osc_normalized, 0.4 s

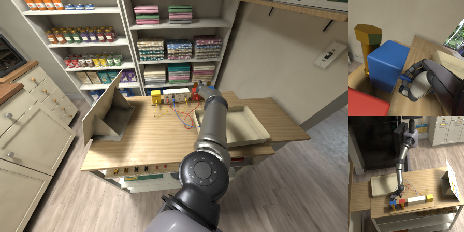R 215 -798 885, 22 -41 -88, -88 -47 0, 1, tips 12 29 89, 15 47 93, 5 38 52, -9 36 47. Base. Head -58 49. Camera 88 -69 1472, 35 -56 -75, -85 -52 0

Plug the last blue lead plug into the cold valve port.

[0.002, -0.010, 0.015, 0.000, 0.000, 0.000, 1.00, 0.000, 0.000, 0.000, 0.000, 0.000, 0.000, 0.000, 0.000, 0.000, 0.000, 0.000, 0.000, 0.000, 0.000, 0.000, 0.000, 0.000]
